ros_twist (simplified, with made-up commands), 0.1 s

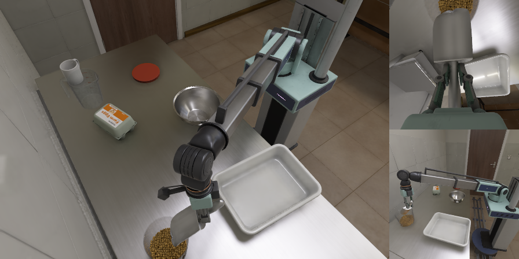R 813 420 250, -2 20 -98, -51 -85 -16, 19. Base. Camera 992 629 990, -35 -50 -79, -82 58 0

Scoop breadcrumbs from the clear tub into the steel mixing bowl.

twist: {linear: {x: 0.106, y: -0.039, z: -0.126}, angular: {x: 0.19, y: 0.52, z: 0.00}}
gripper: {position: 0.000}
cmd_vel: {linear: {x: 0.000, y: 0.000}, angular: {z: 0.00}}
